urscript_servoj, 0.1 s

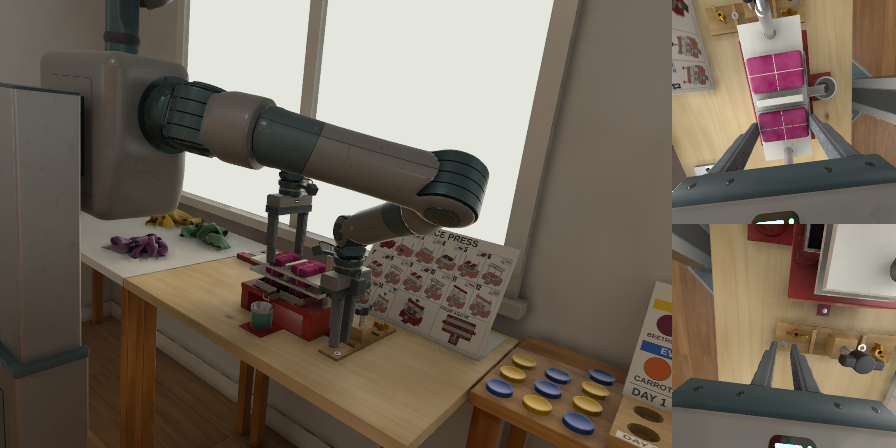R joints 77 68 -114 129 -119 66 -19, 393 -359 45, 0 0 -100, 100 -5 0, 25. L joints 85 4 -98 106 83 -83 12, 464 -97 166, 0 -1 -100, -100 0 0, 93. Torso joints 856. Base. Camera -417 -927 542, 78 59 -22, 62 -77 11
servoj([1.3444, 1.1904, -1.9918, 2.2543, -2.0743, 1.1551, -0.3293]) # right
rq_move(206) # right
servoj([1.4801, 0.0765, -1.7057, 1.8448, 1.4411, -1.4529, 0.2073]) # left
rq_move(69) # left
set_torso([0.856])
set_base([0.000, 0.000, 0.0000])

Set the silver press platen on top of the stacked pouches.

servoj([1.5115, 0.0849, -1.6752, 1.8332, 1.4822, -1.4743, 0.1815]) # left
set_base([0.000, 0.000, -0.0003])
